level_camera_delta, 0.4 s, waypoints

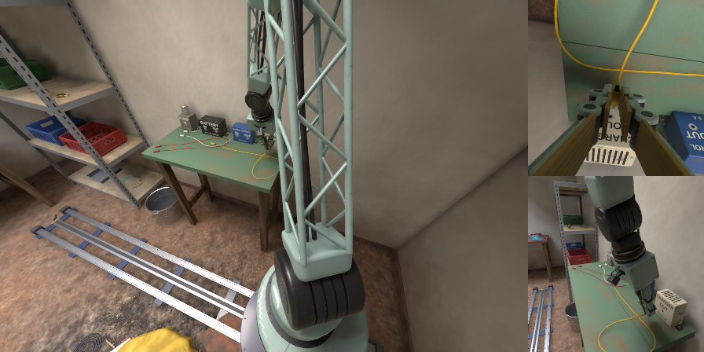R 22 556 800, 12 92 37, -94 -1 34, 11. Base. Camera 628, 0 70 71, 100 0 0

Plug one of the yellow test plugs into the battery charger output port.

R509511520500501499495 B500500500
